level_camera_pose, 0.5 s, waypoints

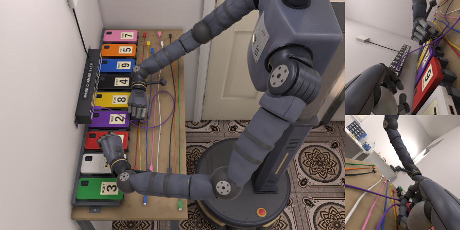R -128 1119 745, -11 71 -69, 14 -68 -72, 0, tips 18 40 107, 20 51 108, 7 44 68, -10 42 60, -22 40 55. L -245 1064 617, -63 64 44, -5 53 -85, 1, tips 17 -35 106, 18 -58 108, 6 -43 74, -10 -40 66, -21 -39 59. Base. Camera 1144, 0 82 58, 100 0 0
R468780436489571431514432428000t500500500i500500500m500500500r500500500l500500500 L439766404437564544495553415001t500500500i500500500m500500500r500500500l500500500 B500500500

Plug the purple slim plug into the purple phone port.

R467780436489567427516429432000t500504498i500497498l501500501 L439766404437564544496553415001 B501500500
